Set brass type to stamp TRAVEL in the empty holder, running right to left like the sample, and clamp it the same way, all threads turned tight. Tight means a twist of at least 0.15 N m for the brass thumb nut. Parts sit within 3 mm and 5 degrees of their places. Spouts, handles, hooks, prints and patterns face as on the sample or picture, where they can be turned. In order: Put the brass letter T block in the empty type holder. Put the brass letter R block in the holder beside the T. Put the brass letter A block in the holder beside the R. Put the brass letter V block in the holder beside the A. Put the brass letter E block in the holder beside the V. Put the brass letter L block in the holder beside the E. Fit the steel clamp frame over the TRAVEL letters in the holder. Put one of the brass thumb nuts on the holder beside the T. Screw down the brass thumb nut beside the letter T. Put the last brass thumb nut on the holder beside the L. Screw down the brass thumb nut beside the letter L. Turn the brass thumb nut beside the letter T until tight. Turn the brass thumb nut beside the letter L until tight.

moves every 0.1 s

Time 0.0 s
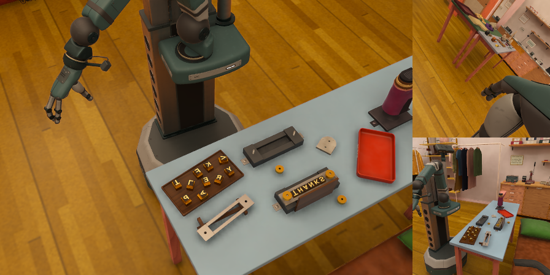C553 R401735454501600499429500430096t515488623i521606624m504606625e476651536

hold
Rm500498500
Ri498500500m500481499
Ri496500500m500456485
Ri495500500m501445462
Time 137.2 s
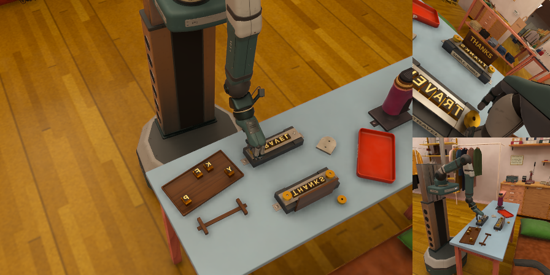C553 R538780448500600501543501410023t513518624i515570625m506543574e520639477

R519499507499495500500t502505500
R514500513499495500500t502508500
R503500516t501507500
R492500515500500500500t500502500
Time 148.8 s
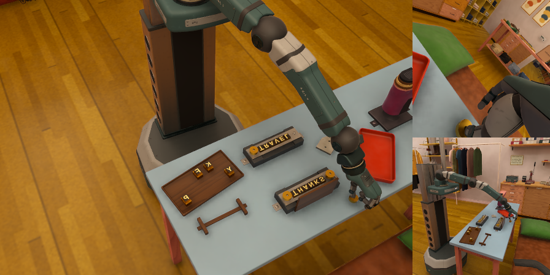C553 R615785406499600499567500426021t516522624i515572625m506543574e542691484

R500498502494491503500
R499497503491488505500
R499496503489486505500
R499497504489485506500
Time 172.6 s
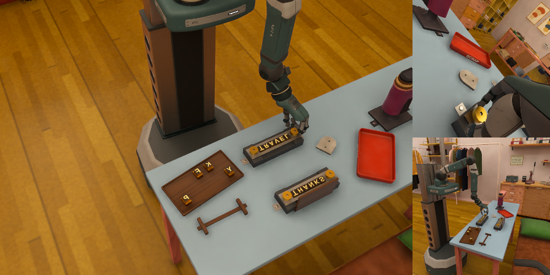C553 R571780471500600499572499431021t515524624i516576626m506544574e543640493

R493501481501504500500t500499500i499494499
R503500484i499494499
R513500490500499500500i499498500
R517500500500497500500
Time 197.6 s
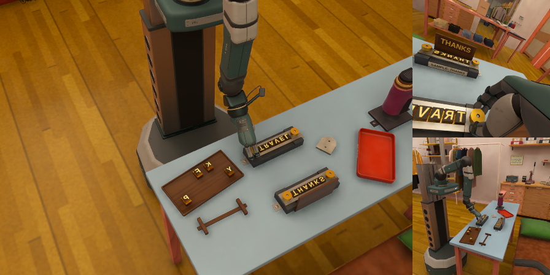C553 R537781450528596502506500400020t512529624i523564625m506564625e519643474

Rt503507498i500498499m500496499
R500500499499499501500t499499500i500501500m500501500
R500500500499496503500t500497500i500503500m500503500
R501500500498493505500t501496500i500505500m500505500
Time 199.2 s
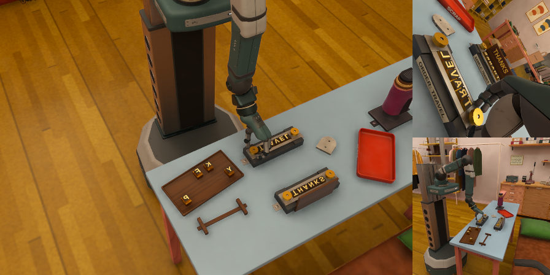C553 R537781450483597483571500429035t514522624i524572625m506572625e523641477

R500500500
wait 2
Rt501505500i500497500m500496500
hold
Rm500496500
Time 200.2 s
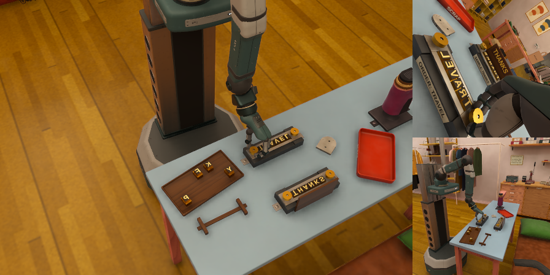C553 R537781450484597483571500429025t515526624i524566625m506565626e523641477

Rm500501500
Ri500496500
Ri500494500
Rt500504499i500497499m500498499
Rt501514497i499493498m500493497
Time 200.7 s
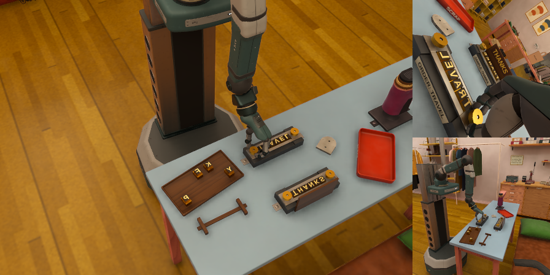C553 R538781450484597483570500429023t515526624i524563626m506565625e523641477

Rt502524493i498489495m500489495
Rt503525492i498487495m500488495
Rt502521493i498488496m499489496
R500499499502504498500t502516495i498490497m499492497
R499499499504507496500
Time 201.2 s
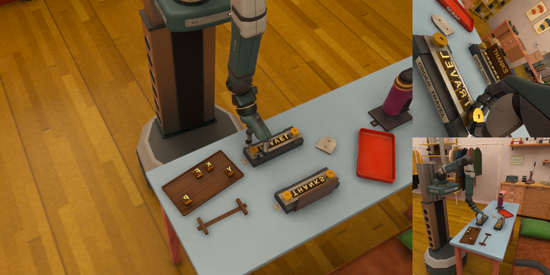C553 R537781450484598485569500428020t515528624i524563625m506563624e523641477

R499499499504509495500
R499499499504510494500t502518495m500491497
R498500499504511494500t503520494i498488497m500490497
R498500498504511494500t505523493i498488496m500489496
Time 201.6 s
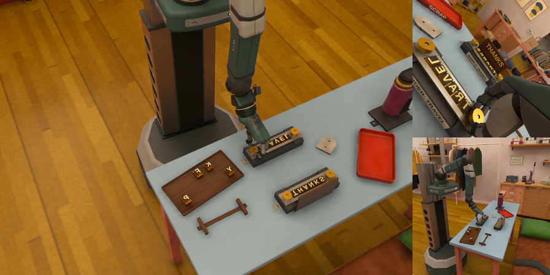C553 R537781450491599493558499419020t513528623i524562625m506564625e522640477

R498499499504511494500t506524492i498487496m500488495
R498500499504510494500
R498500499504510494500t507525492
R498500499503511494500
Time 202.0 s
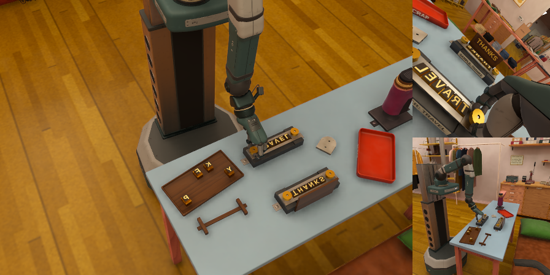C553 R538781450498600499546500411019t511528623i525561625m507564625e521640477

R497500499503511493500t510525491
R497500499503511493500
R497500499503511493500
R497500499502511493500t512525492m498487495
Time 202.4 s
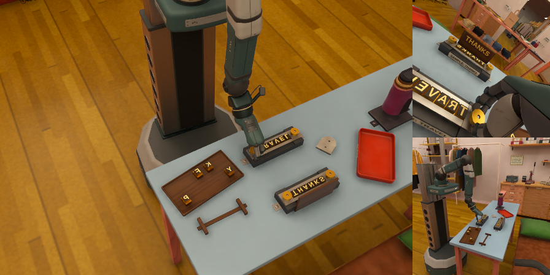C553 R537781450508600503532500405019t509529623i525560625m507564625e520641476

R497500499502511493500
R497500500502511493500t514525491
R497500500502511493500
R497500500501511492500
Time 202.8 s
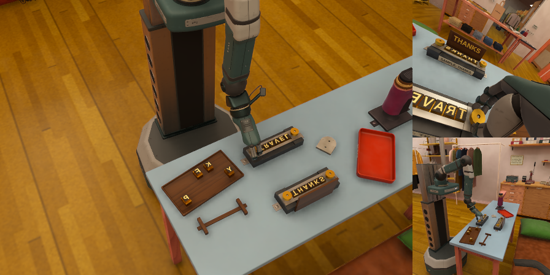C553 R537781450519598503518500402019t510529623i525561625m506565625e519642475

R497500500501510492500
R497500500501509493500t515525491i496488495
R497500499501506495500
hold
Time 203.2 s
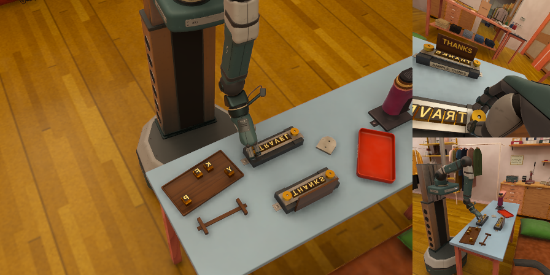C553 R538781450528596502507500400019t516529624i524560625m506565625e519643474

R496500500
R496500500500501500500
Rt508524491
R500500500500500500500
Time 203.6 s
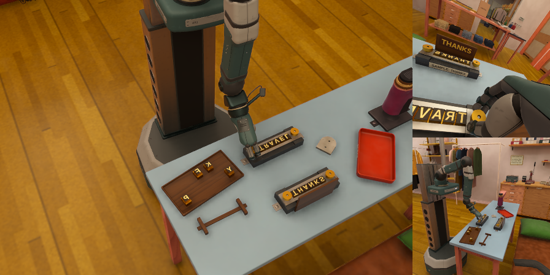C553 R538781450528596501507499400019t516529624i524561625m506565625e519643474

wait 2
Rt500520493i499491496m500486495
Rt498520493
R497499501t498513496i499494498m500491497
R496499501501501500500t500503499i499499500m499498500
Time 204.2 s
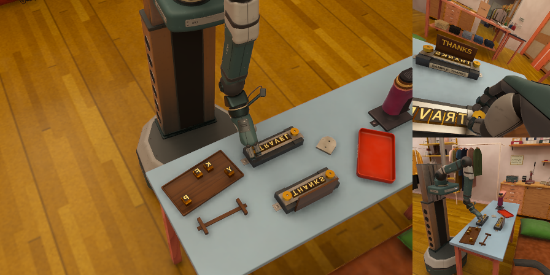C553 R538781450528596501507499400015t522531623i524559625m506564624e519644474

R495497501t500499500i499502500m499501500
R496490501t500497500i499503500m499503500
R500484503500498501500t499495500i500508500m500506500
R508483505498492504500t495493500i500509499m501508500
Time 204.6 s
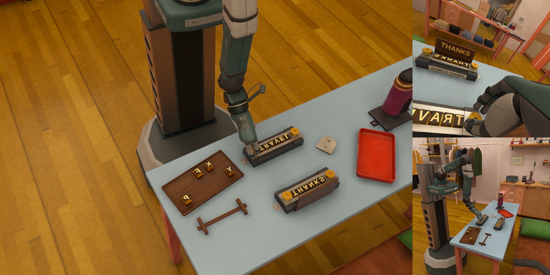C553 R537776450527596501508499400025t523527623i523566625m505569625e518640476

R515488507497487506500t494495501i500508500m501504501
R519494508497485507500t494497501
R519497509497484507500i500501501
R519499510496483508500
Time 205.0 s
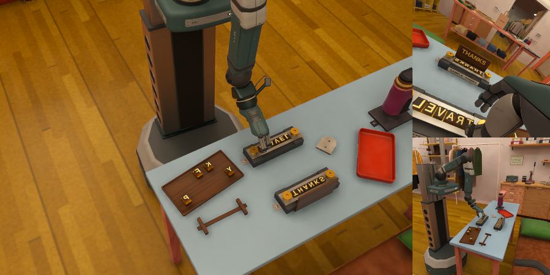C553 R544774454517599501530496405034t516522624i523572625m506572625e522636480

R520500510496483508500
R520500510495484507500t499500500
R519500510495484507500
R519500511495484507500
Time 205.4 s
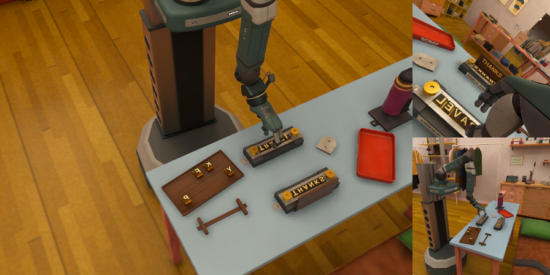C553 R551774458506600497552494415034t515522624i523571626m506572625e528635484

R520499511495484507500
R520499511495484507500
R520500511495484507500
R519500511495484507500
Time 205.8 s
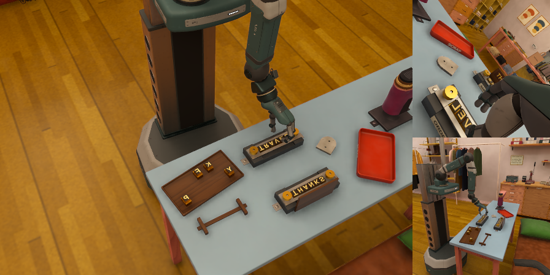C553 R559774462497599490571495430034t515522624i523571626m506572625e533635488

R519500511494484506500
R519500511494484506500
R519501511494484506500
R519501511494484506500
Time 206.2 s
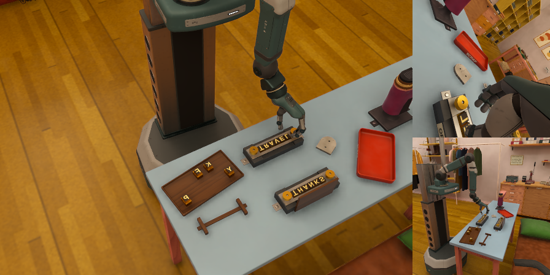C553 R566774466492598480586496449034t515522624i523571626m506572625e539635492

R519503511494484506500
R517508510495486506500
R513513509496489504500
R507515505498494502500
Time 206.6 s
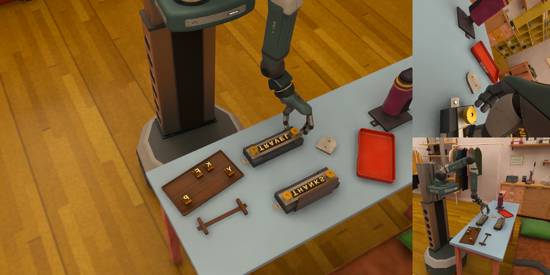C553 R572778469490595471594500466034t515522624i523571626m506572625e544638495

R503514502499497501500
hold
R500503501
hold
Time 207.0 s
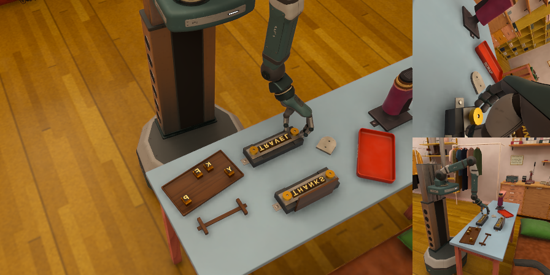C553 R572781470490595471595500467034t515522624i523571626m506572625e545642495

R500500500
hold
Rt500502500i500497500m500497500
Rt500505500i500494500m500495500
Ri500494500m500495500
Rt500504500i500494500m500495500
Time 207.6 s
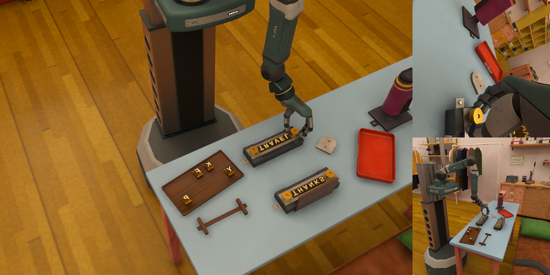C553 R573781470490595471595500467026t515526624i523567626m506567625e545642495

Rt500499500i500494500m500495500
Rt500499500i500499500m500495500
Rt500507498i500495498m500497498
Rt501519495i499491497m500494497
Rt502528491i498486496m500489495
R500500500502503499500t503527491i498486495m499488495
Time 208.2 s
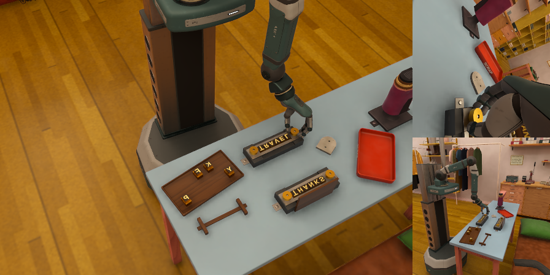C553 R573781470490595471595500467021t516528624i524564626m506564625e545642495

R500499499505506498500t502527491i498484495m499487495
R500499498506509497500
R500499498507509497500t503527490i497486495
R500499499507510497500
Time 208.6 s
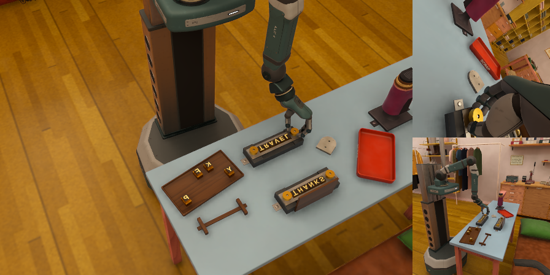C553 R573781469490597480590500457020t514528624i525563626m506563625e545641494

R500499499506510496500
R499499498506510496500
R499499498506510496500
R499499498506510496500
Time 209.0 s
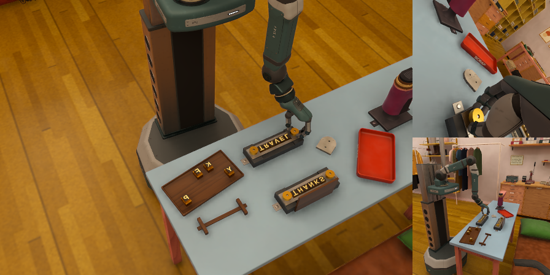C553 R573781469493599490583500445019t513529624i524563625m506563625e544641494

R499499498506510496500
R499499498506511495500
R499500498505511495500
R499500499505510495500t507527490
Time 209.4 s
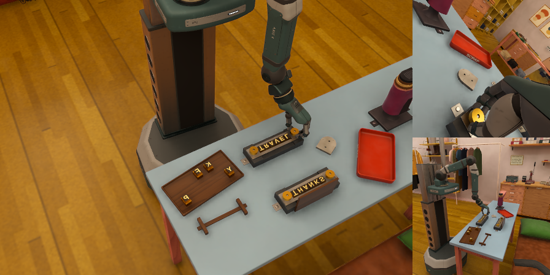C553 R573781469499600499574500433019t513529624i524563625m506563625e543641493

R499499499505510495500
R499499499505511495500
R499500499505511494500
R498500499504510494500
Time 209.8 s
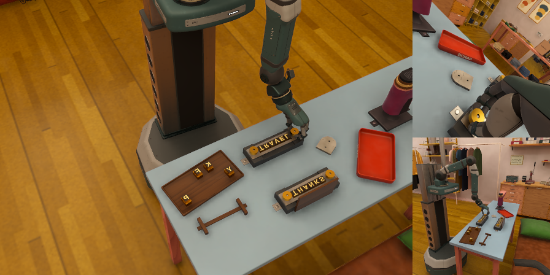C553 R573781469507600505563500422019t513529624i524563625m506563625e542641492

R498500499504510494500
R499500499504510494500t509527490i498486495
R498500499504510494500
R499500499503507496500
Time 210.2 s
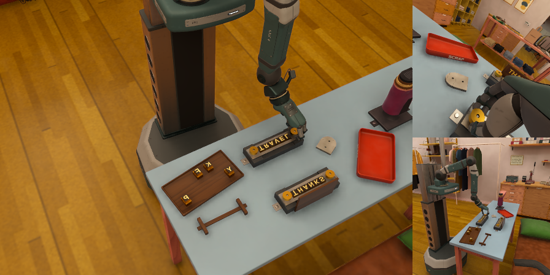C553 R572781469516598509552500414019t513529624i525562625m506563625e542642491

hold
R500499500500501499500
R500500500500501499500
hold
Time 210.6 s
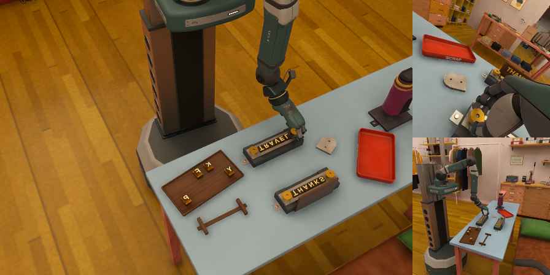C553 R572781469518598510550500413019t513529624i525562625m506563625e542642491

Rt509525491i497487495m500489495
R500500500500500500500t504511497i498494498m500495498
R500499500500499501500t500499500i500501500m500501500
R500499500498497502500t500497500i500503500m500502500
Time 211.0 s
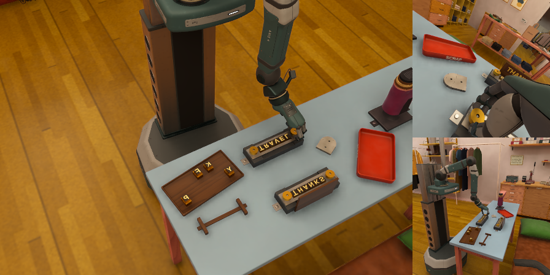C553 R572781469517598510551500414022t512527624i525564626m506565625e542642491

R500500500497494503500t500496500i500504500m500504500
R501500501494490505500t502494500i500509500m500508501
R502500501492485507500t502495500i499507500
R502500502490482509500t502498500i499504500m500503500
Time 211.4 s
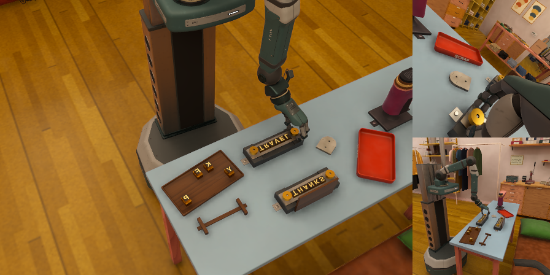C553 R573781469508600502565497424035t514521624i524572626m506572626e542642492

R502500502489480510500
R502500503488479510500t501501500
R501500503488479510500
R501500503488480510500
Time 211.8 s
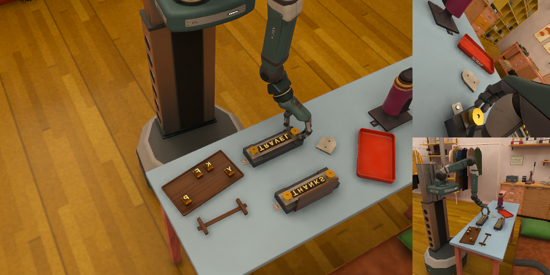C553 R573781469495599485585496447034t515522624i524572626m506571625e544641493

R501500502489481509500
R501500502491485507500
R501500502493488506500
R500500501496493504500
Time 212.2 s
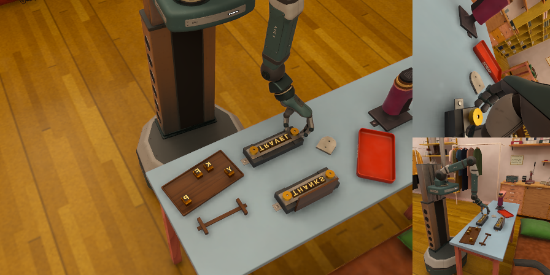C553 R573781470490595471594500466034t515522624i524572626m506571625e545642495

R500500500498497501500
hold
R500500500500500500500
hold
R500500500t500502500i500497500m500498500
Rt500504500i500495500m500496500
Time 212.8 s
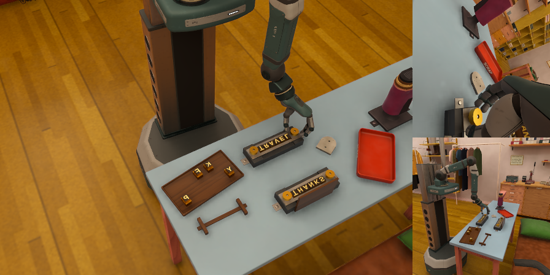C553 R573781469490595470595500467034t515522624i524572626m506571625e545642495

Ri500494500
Rt500504500i500494500m500496500
Rt500503500i500494500m500496500
Rt500499500i500494500m500496500
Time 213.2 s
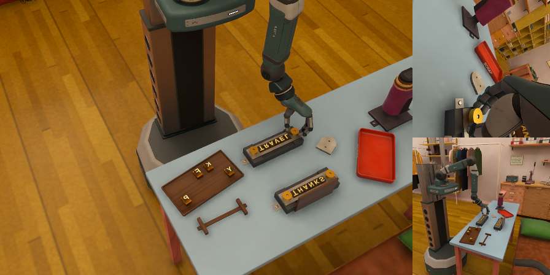C553 R573781469490595471595500467024t515526624i524564626m506566625e545642495

Ri500500499m500496500
Rt500502500i499497499m501500500
Rt501513497i499492498m500496498
Rt502521494i498488496m500492496
Ri498488496
R500500500502503499500i498488496
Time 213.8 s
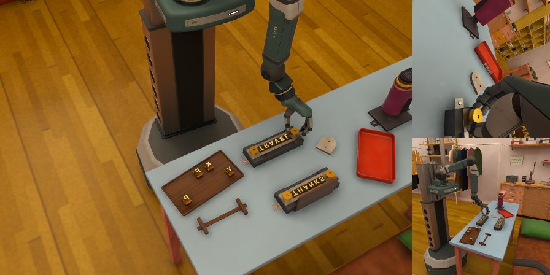C553 R573781469490595471594500467021t515528624i524563625m506564624e545642495

R500500499505506498500
R500500499506509498500m499492497
R500499499507509497500t502518495
R499499499507510497500
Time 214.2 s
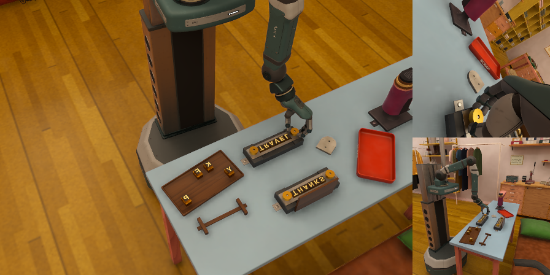C553 R573781470491598481590500456020t513528624i525562625m506563624e545641494

R499500498507510496500t504518495
R499500498506510496500t505520494i497488496m500491497
R499499498506510496500t506523493i497487496m500490497
R499499498506510496500t507526491i497486495m500489496
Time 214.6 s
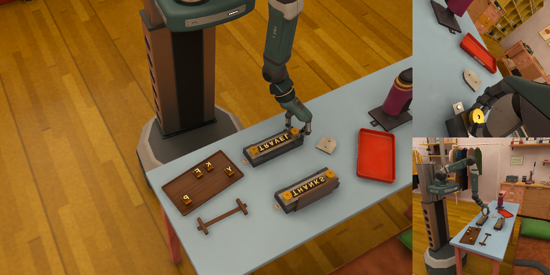C553 R573781469494599491582500443019t511528624i524561625m506563624e544641494

R498500498506511496500t508526491
R498500498506511495500t509526491
R498500498505511495500t510526491
R498500498505510495500
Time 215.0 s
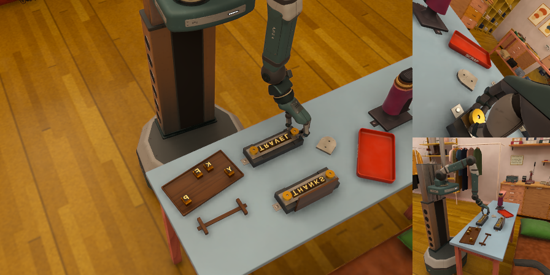C553 R573781469500600499573500432019t510528624i524561625m507564624e543641493

R498500498505510495500
R498500498505511495500
R498500499505511495500t512526491i497486495
R497500499505511494500
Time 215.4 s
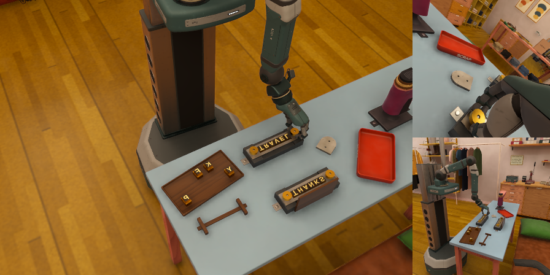C553 R573781469507600506562500422019t510528624i524561625m507564624e543641492

R497500499504511494500
R497500499504511494500t514526491
R497500499504510494500
R498500499503507496500
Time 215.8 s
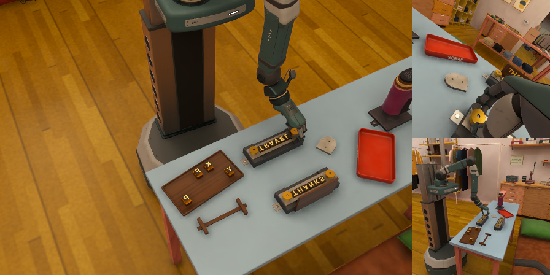C553 R573781469517598510551500414019t510529623i525561626m507565624e542642491

R498500499502504498500
Rt515526491i497485494m499487495
hold
Rt514524492i497486495m499488496
Rt507511497i498494498m499494498
R499499499t500499500i499501500m500501500
R499498499t500497500i499503500m500502500
